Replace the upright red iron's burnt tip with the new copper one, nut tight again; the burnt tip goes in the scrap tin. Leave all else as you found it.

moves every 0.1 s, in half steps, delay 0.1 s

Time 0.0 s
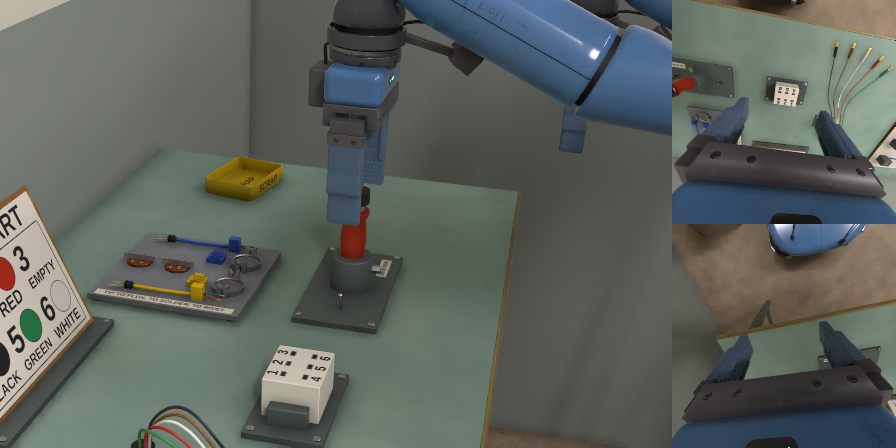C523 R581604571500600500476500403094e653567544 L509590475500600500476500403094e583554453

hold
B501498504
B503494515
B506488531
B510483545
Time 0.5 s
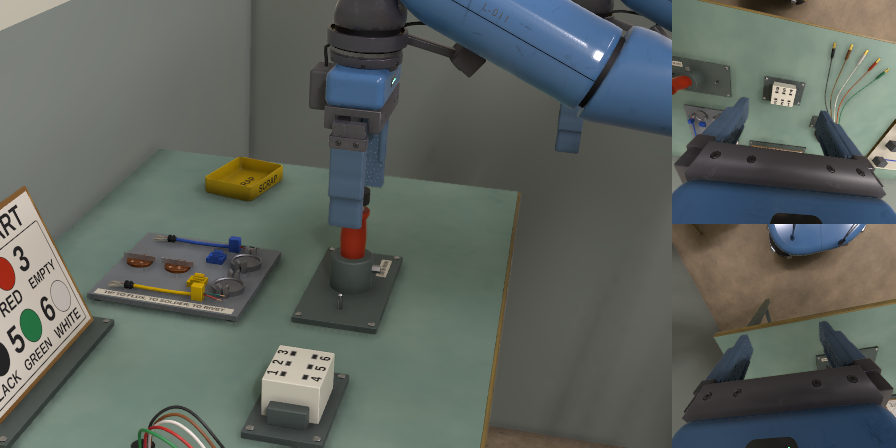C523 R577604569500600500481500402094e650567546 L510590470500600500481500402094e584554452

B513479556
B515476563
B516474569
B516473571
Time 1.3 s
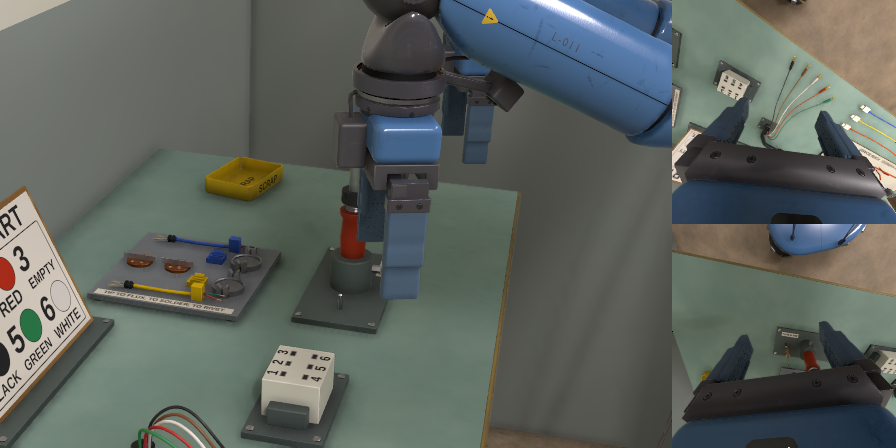C523 R541604555500600500519500402094e618567560 L516590438500600500519500402094e592554448

B506489529
B503495514
hold
hold
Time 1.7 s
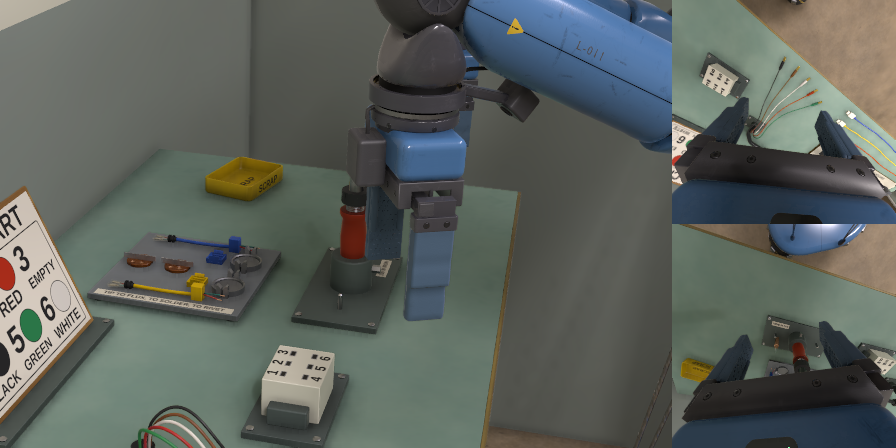C523 R536604551500600500525500403094e613567561 L518590433500600500525500403094e593554447

hold
hold
hold
hold
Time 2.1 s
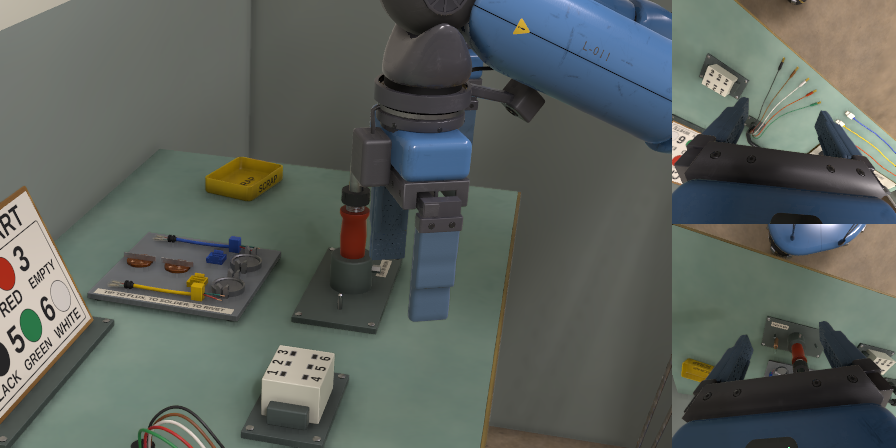C523 R537604551500600500524500403094e613567560 L518590433500600500525500403094e593554447

R500506500 L500506500
R500518500e500518500 L502518500e500518500
R502532500e500536500 L502534499e500536500
R500544500e500544500 L500546500e500544500
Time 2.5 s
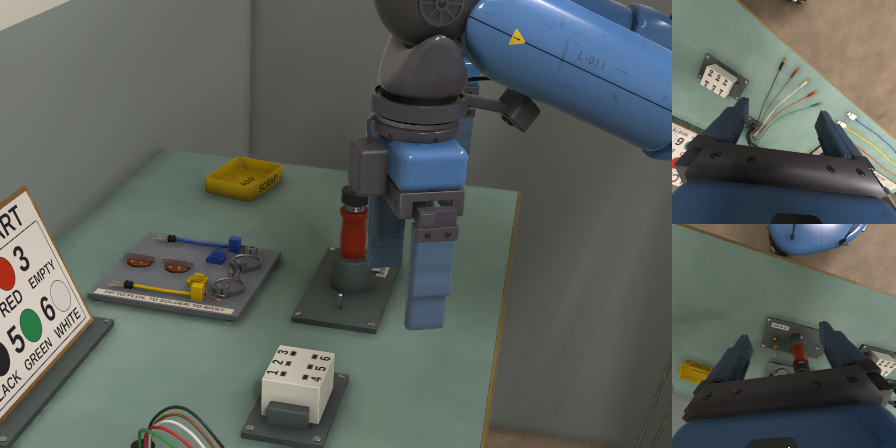C523 R537608551500600500524500403094e613571561 L518594433500600500525500403094e594558447

R500550500e502542500 L498550500e502542500
R500548500e502540500 L500546500e502542500
R500540500e500540500 L500538500e500540500
R500538500e500540500 L500538500e500540500
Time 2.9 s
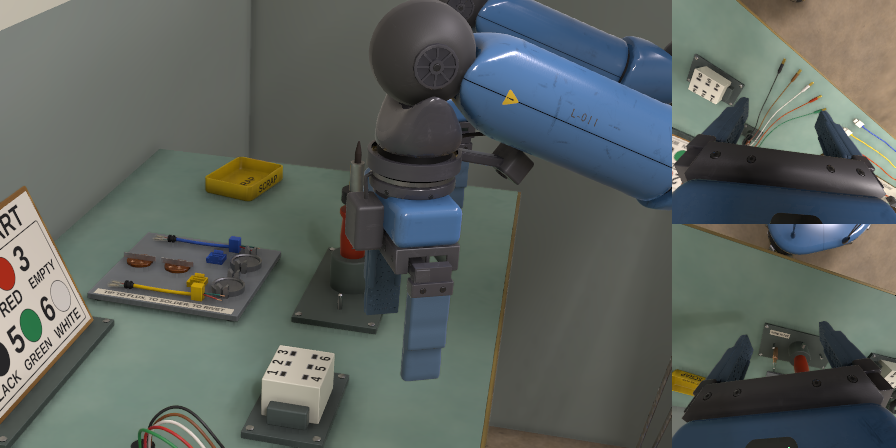C523 R537619551500600500524500403094e614580561 L518605433500600500525500403094e594568447

R500536500e498540500 L502538500e500540500
R500534500e498540500 L502536500e500540500
R500526500e496540499 L500524500e496538499
L500510500
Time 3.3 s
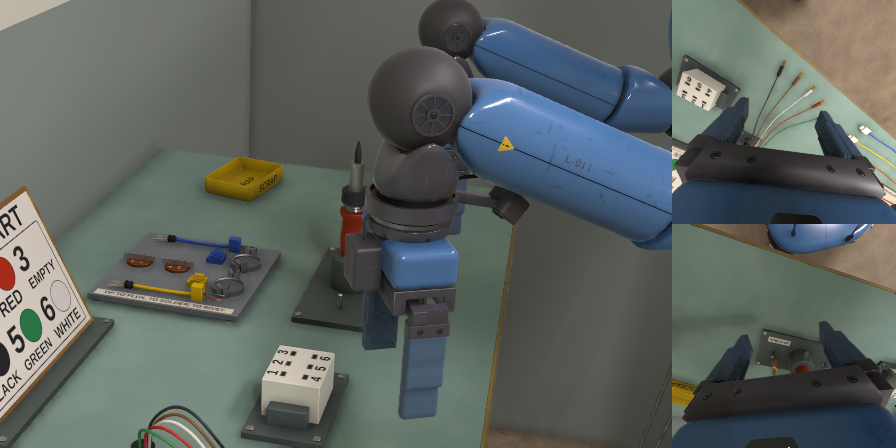C523 R537626551500600500524500403094e613587561 L518612433500600500525500403094e594574447

hold
hold
hold
hold
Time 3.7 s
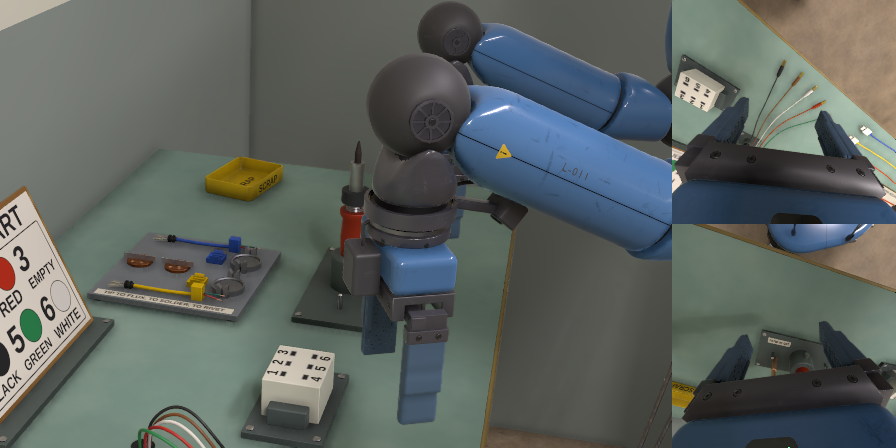C523 R537626551500600500524500403094e613590561 L518612433500600500525500403094e593577447

R500500500498506500460 L490496516500506500462
R499500504496512499460 L479492536500512500500
R498498508492520500460 L468486560500518500500
R498496510490528500460 L461480581500526500500
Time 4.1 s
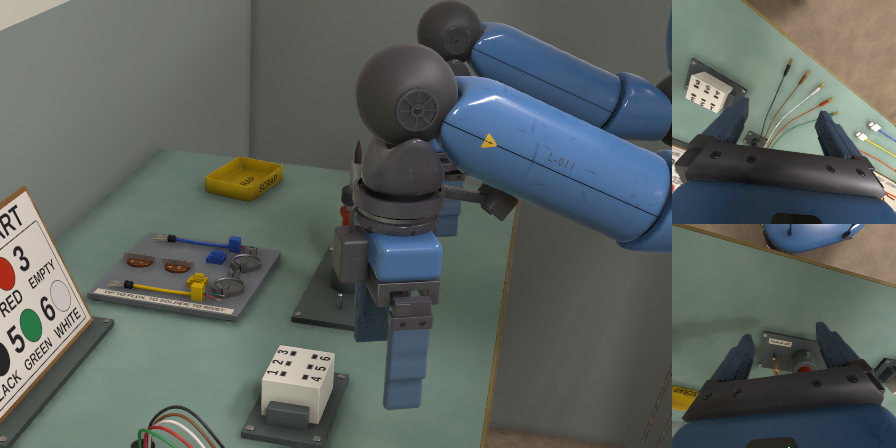C523 R537626552500600497516497401071e613590561 L514611440500600500516500401094e590575450

R498496510488532497465 L460476593500528500500
R496496509488532497500 L463476598500528500500
R498494510488534497500 L469476599500530500500
R498494510488534497500 L473474600502530500500
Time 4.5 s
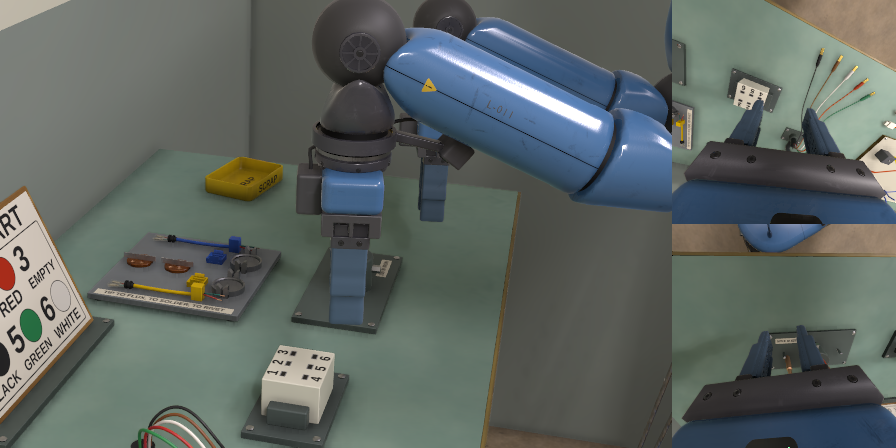C523 R536625554500599489494489401036e612590561 L507606459500600499497499400056e584571456

R498494510488532497500 L479474602502528500500
R496494509488532497500 L483474603502528500500
R495494511488534497500 L488474604500528500500
R497494512488534497500 L495472604500528502500
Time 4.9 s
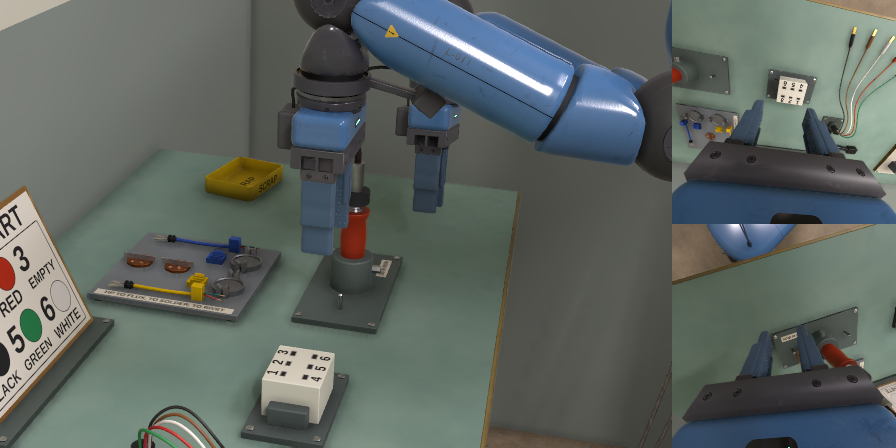C523 R535624556498598479465480408036e612590561 L502600484500600500473500404056e577564469

R498492510488532497500 L499472603502526500500
R498492510486532497500 L503472604502526500500
R495492511487532495500 L514474602500526500500
R495492511487532495500 L522478602500528500500
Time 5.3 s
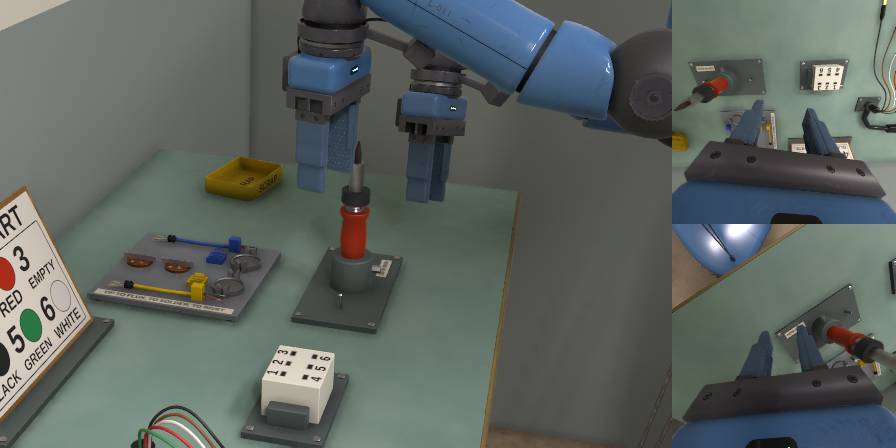C523 R534623558495596471446473420036e612590561 L503595505500600500456500410056e575559477

R495492511487532495500 L522482602500530500500
R497492512487532495500 L524486603500530500500
R495490511487532495500 L526490601502530500500
R495490511485532494500 L526498595502528500500
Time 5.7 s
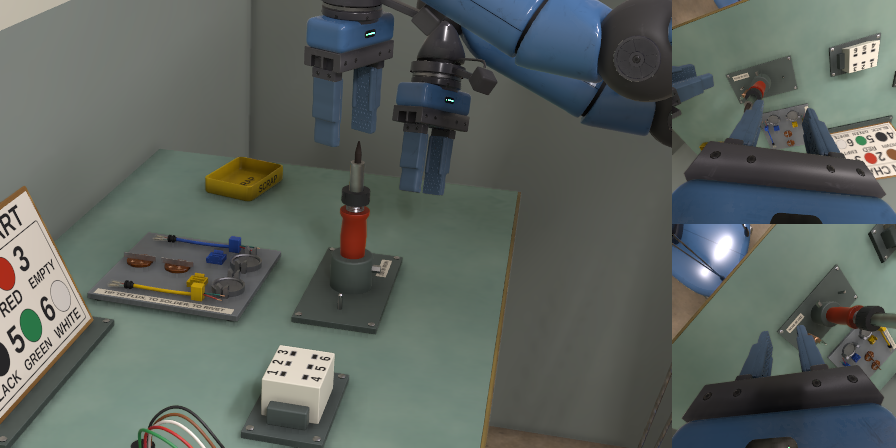C523 R533621561490592462425468442036e612590561 L509591530500600500434500424056e576553492

R495490511485532494500 L520522569500520500500
R495490511485532492500 L511546538500512500500
R495490511485530492500 L505562514
R495490511485530492500 L501568502
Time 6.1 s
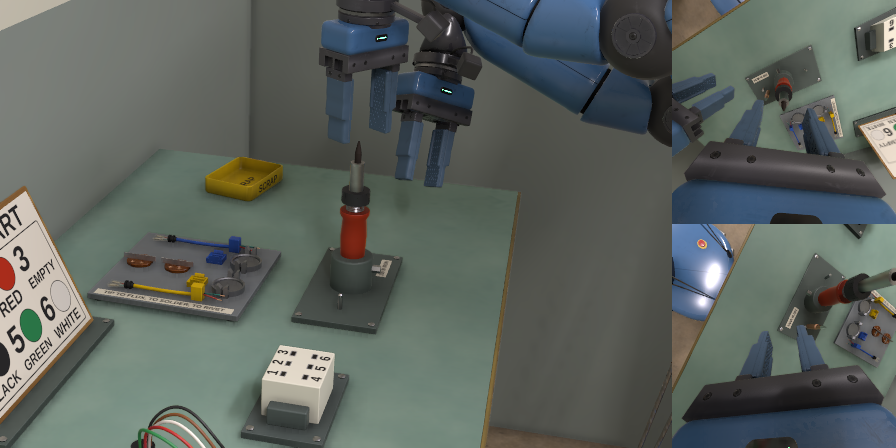C523 R532619563486588456413467463036e612590561 L512598540500600499427500432056e577551497

R495490513485530492500 L500560498
R497488514485530494500 L500550498
R496488516485530494500 L500542500
R496488516484530492500 L500536500
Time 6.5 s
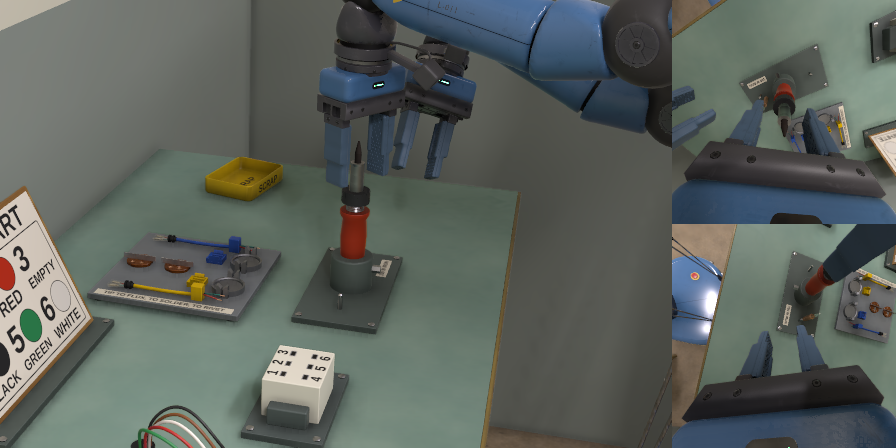C523 R531616567478583449405470491036e612590561 L512611540500600500427500432056e578553496

R495488513482530491500 L500532500
R495488513484530492500 L500528500
R496488516484530492500 L500516500
R496486516482528491500
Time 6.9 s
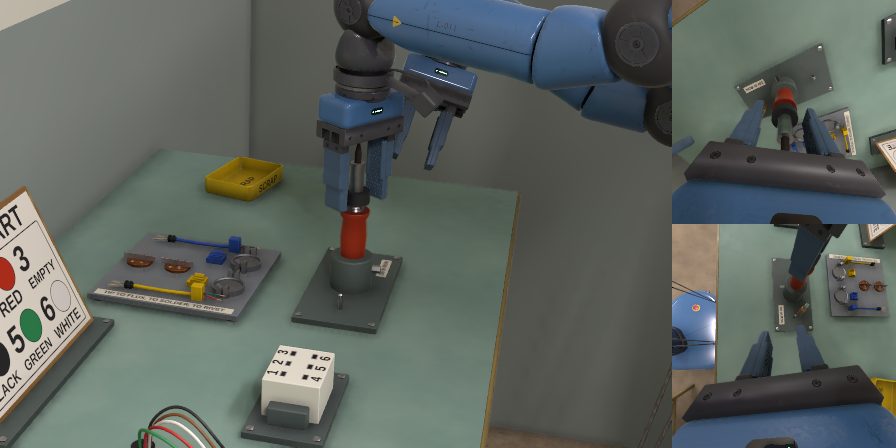C523 R530614570472579445404476513036e611590561 L512617540500600500427500432056e578553496

R496486516482528491500
R496486516482528491500
R496486516479528493500
R496486517479528493500
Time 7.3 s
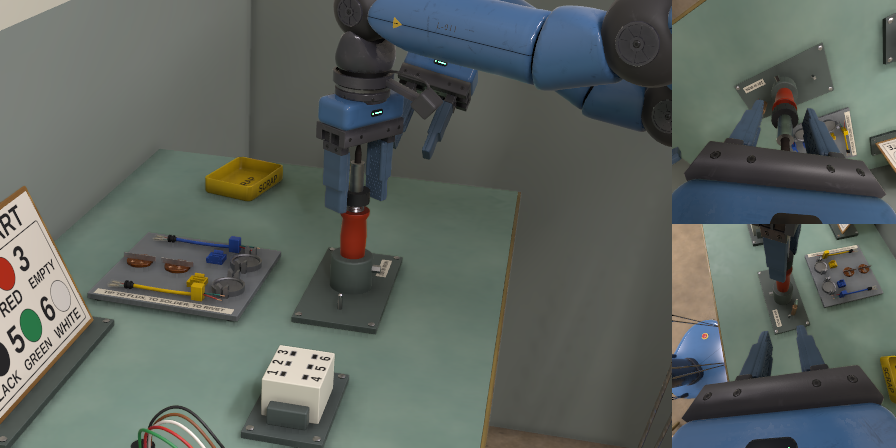C523 R529610574463571440409487540036e611590562 L512617540500600500427500432056e578553496

R498486516482526491500
R499486514484524492500
R499490512487518495500
R500494508490512498500
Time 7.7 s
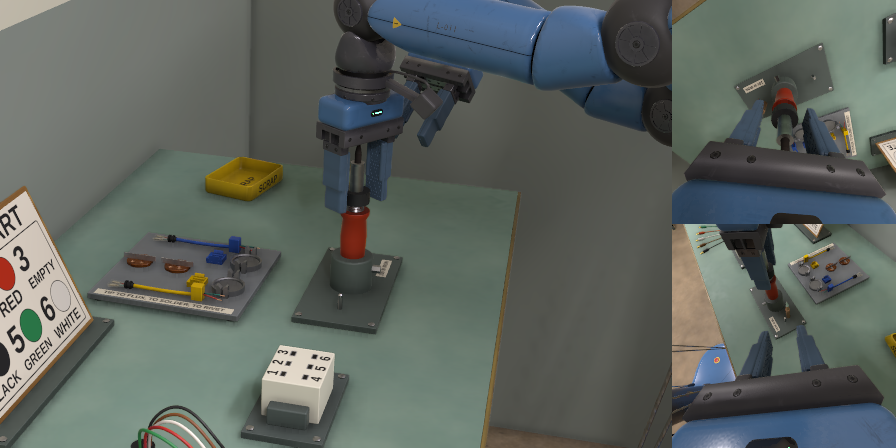C523 R529608577456565438417498556036e612590562 L512617540500600500427500432056e578553496

hold
hold
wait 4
L500498498
hold
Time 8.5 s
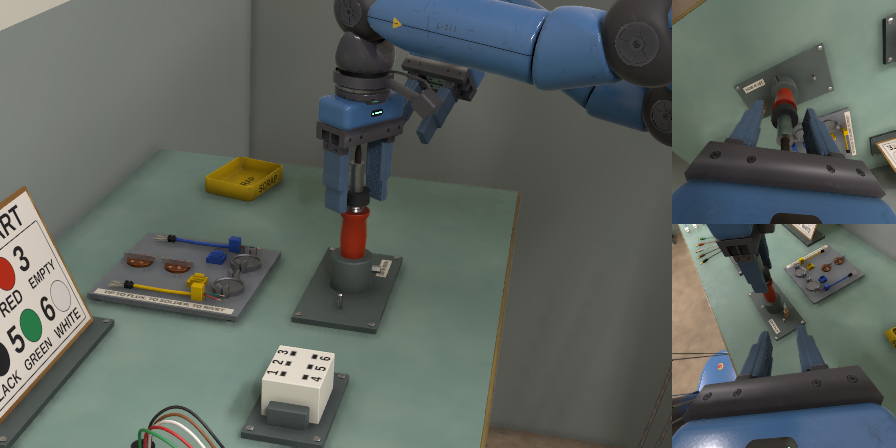C523 R528607577455564438419499558036e612590561 L512617540500600500427500432056e578553496

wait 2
L500500500500500500460
L500498500500500500460
L500498500500496500460
L500498498500492500500
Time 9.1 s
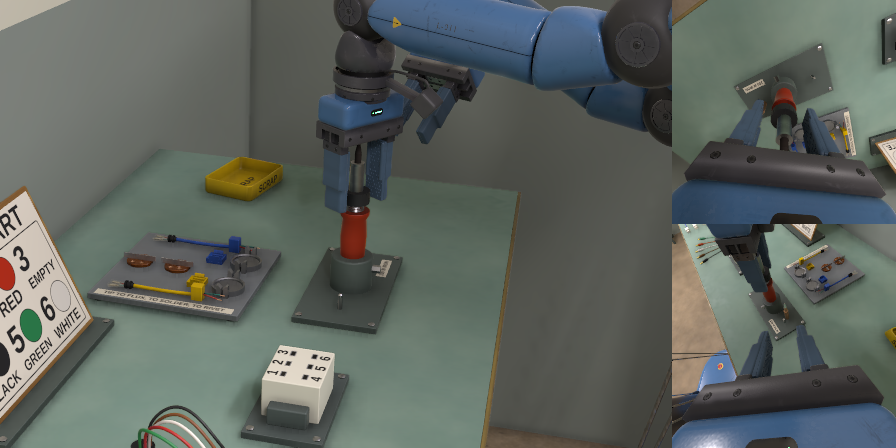C523 R528607577455564438419499558036e612590561 L512617540500600500427500431056e578553496

L500498498500478500500
L500500500500458500460
L500500500500434500490
L500500500500414500490
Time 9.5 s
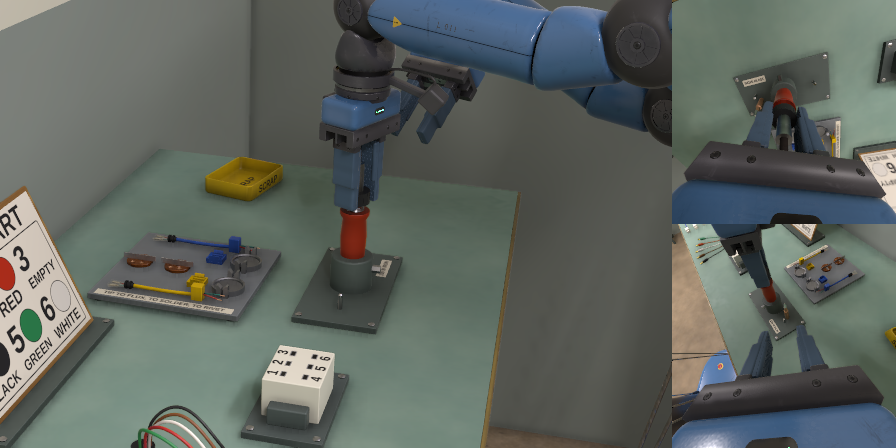C523 R529607577455564438419499558036e612590561 L512617540500600500453500412032e578553496

L500500500500406500490
L500500500500404500500
L500500500500404500500
L499500498500404500500
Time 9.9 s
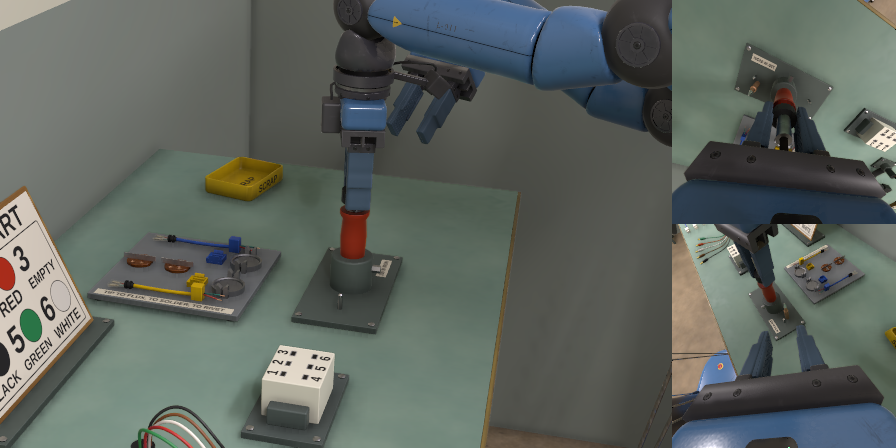C523 R529607577455564438419499558036e612590562 L512617540500600500523500403032e578553496

L499500498500404500500
L499500498500404500500
L500500498500404500500
L500500498500402500500
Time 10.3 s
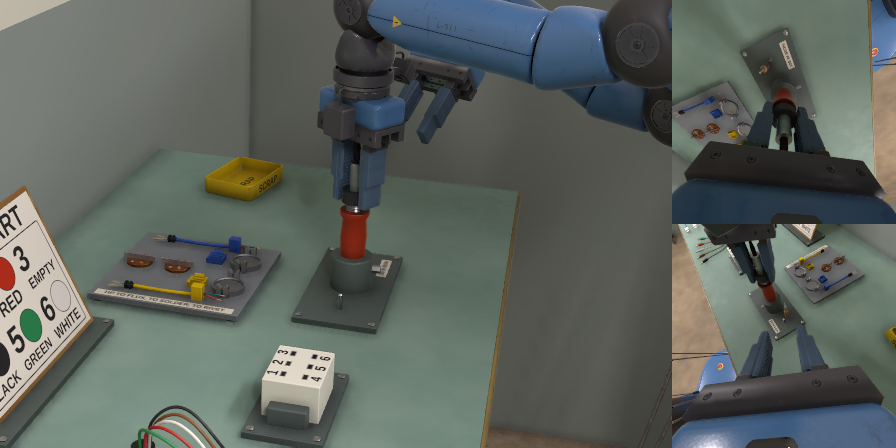C523 R529607577455564438419499558036e612590561 L512617540500600500577500436032e578553496

R500498498 L500500498500404500500
L501500496498404500500
L501500496498404500500
L501500496498404500500
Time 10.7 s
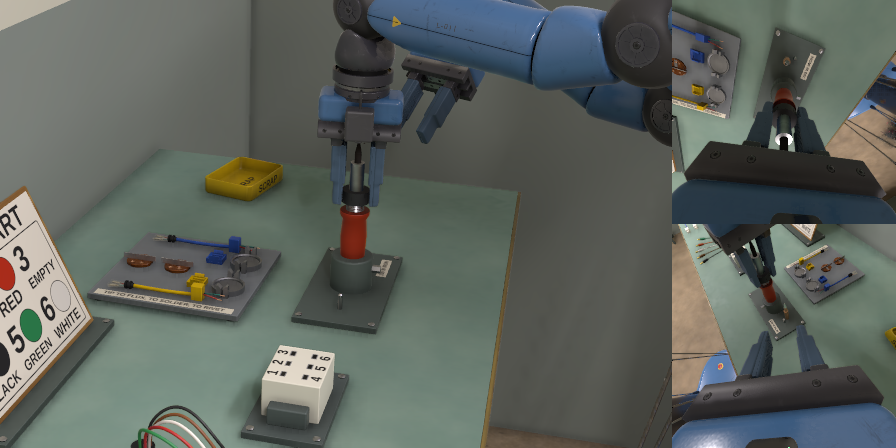C523 R528607577455564438419499558036e612590561 L512617540500600500599500513032e578553496

L501500496498404500500
L503500497500410500500
L503500497500444500500
L503500497498480500500
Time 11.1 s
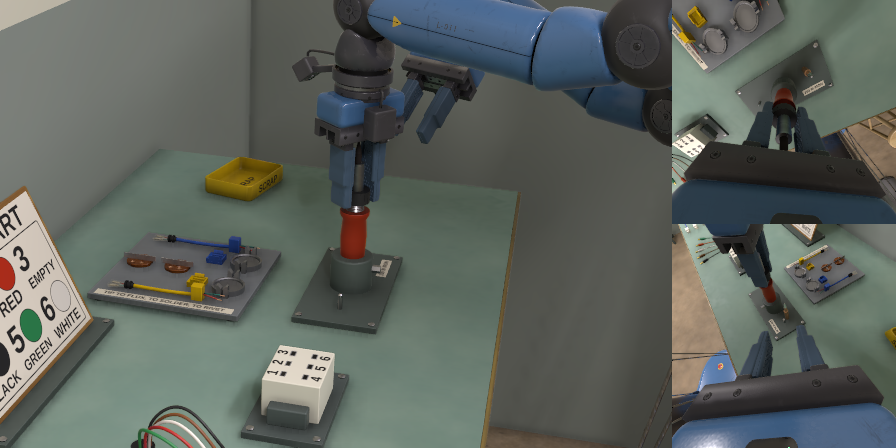C523 R528607577455564438419500558036e612590561 L511617540500600500576500565032e578553496

hold
hold
L500498500500500500500
hold
hold
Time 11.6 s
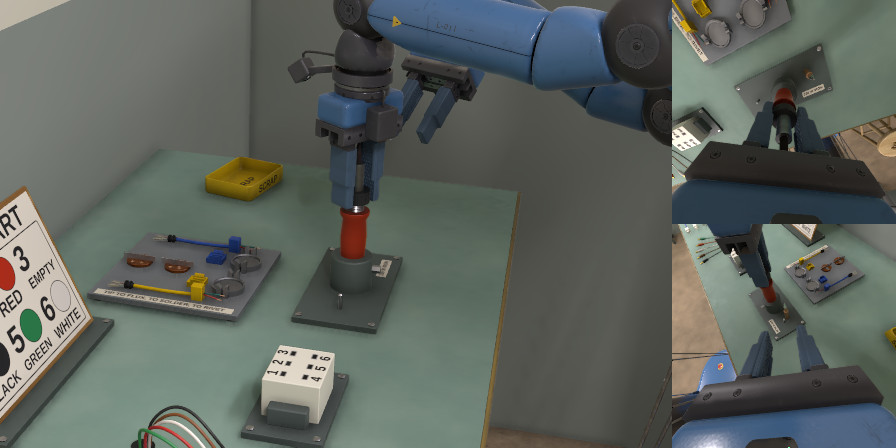C523 R528607577455564438419500558036e612590561 L511617540500600500573500568032e578553496

hold
L503500497500504500510
L503500497498510500500
L503500497498524500500
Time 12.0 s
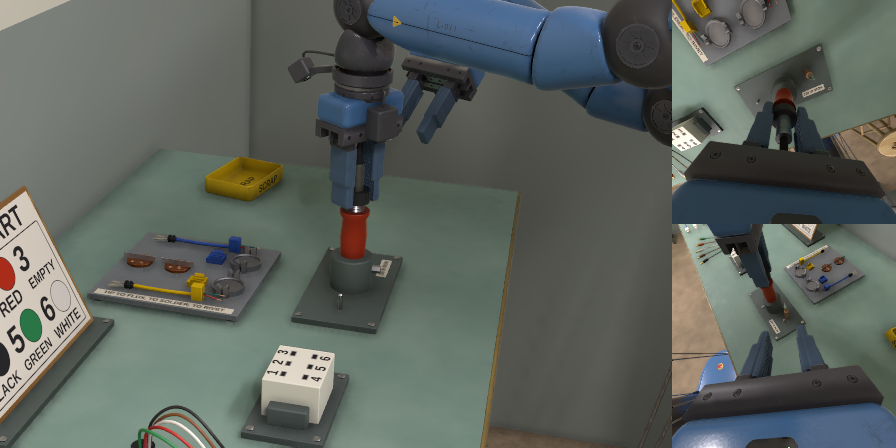C523 R528607577455564438419500558036e612590561 L511617540500600500574500567032e578553496

L503500497500544500500
L502500499500570500500
L502500500500592500500
L500500500500602500500
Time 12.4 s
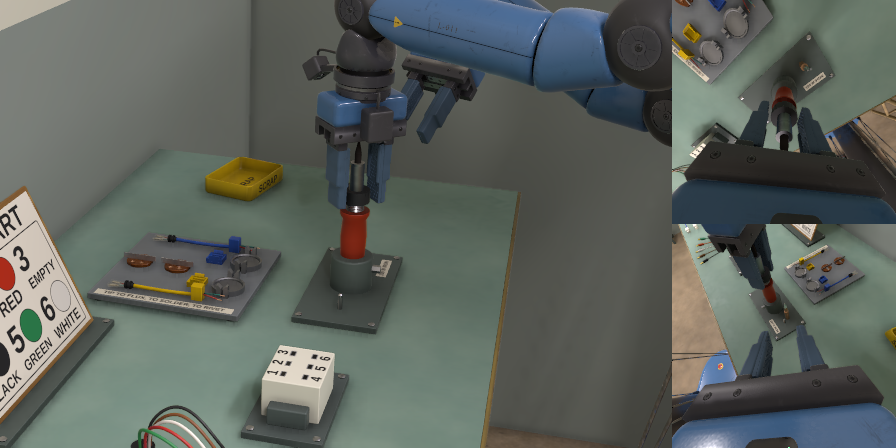C523 R529607577455564438419499558036e612590561 L512617540500600500595500531042e579554496

L500500500500604500500
L500500500500604500500
L500498500500604500500
L500498500500604500500
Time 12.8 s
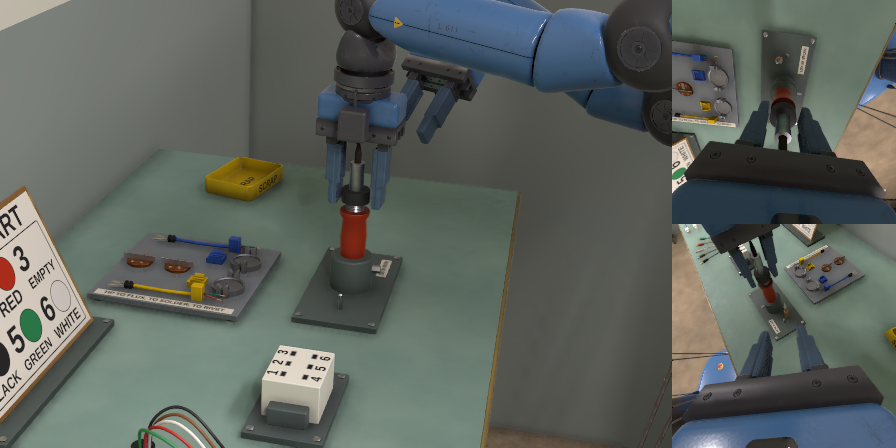C523 R528607577455564438419499558036e612590561 L512617540500600500589500454042e579554496

L500500500500604500500
L500500500500604500500
L500500500500604500500
L500500500500604500500
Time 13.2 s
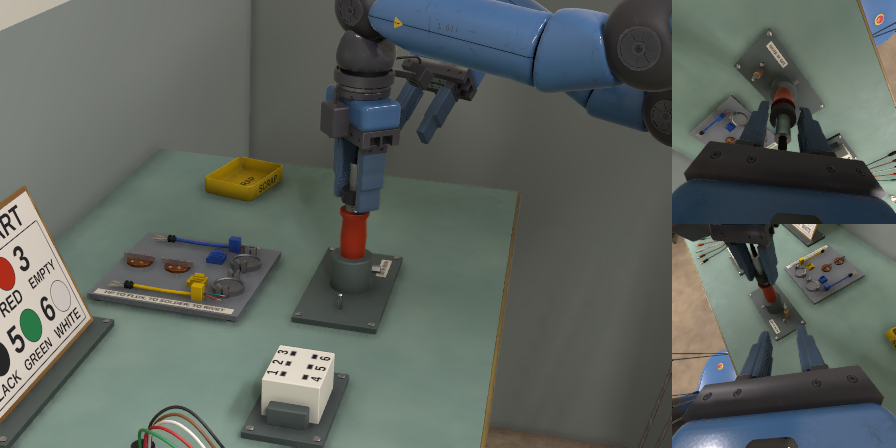C523 R529607577455564438419499558036e612590561 L512617540500600500539500408042e579554496

L502498499500604500500
L502498499500606500500
L500500500500604500500
L500500500500604500500
